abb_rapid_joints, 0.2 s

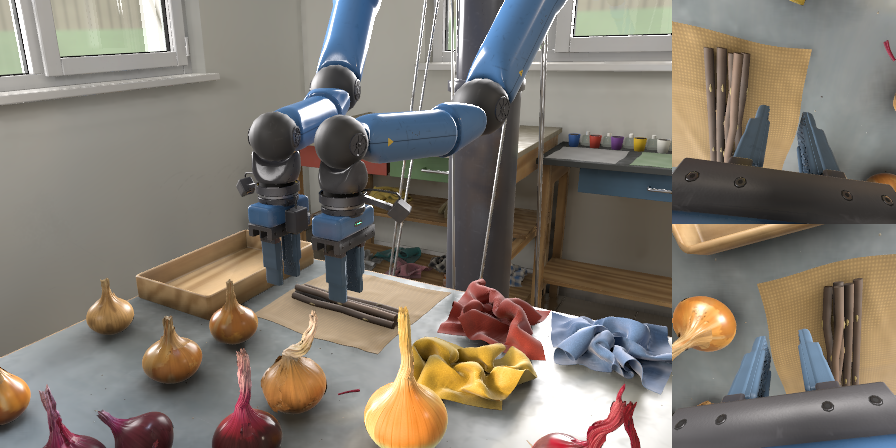R joints -20 38 52 0 -90 -71, 614 -23 83, 0 0 -100, -100 -2 0, 32. L joints -12 32 62 0 -94 -76, 610 101 83, 0 0 -100, 100 3 0, 32. Torso joints 696. Base. Camera 1262 589 452, -75 -58 -31, -60 80 -3
T_ROB_R: MoveAbsJ [-19.8,37.5,52.3,0.0,-89.7,-71.5], vmax, fine, tool0;
T_ROB_R: g_MoveTo 32.2;
T_ROB_L: MoveAbsJ [-12.2,32.0,62.0,-0.1,-94.1,-76.0], vmax, fine, tool0;
T_ROB_L: g_MoveTo 32.1;
Set_torso [695.6];
Set_base [0.0,0.0,0.0];

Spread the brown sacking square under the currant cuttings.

T_ROB_R: MoveAbsJ [-19.8,37.4,52.7,0.0,-90.1,-71.5], vmax, fine, tool0;
T_ROB_L: MoveAbsJ [-12.2,31.9,62.5,0.0,-94.5,-76.1], vmax, fine, tool0;
Set_torso [687.6];
Set_base [0.1,-0.1,0.0];
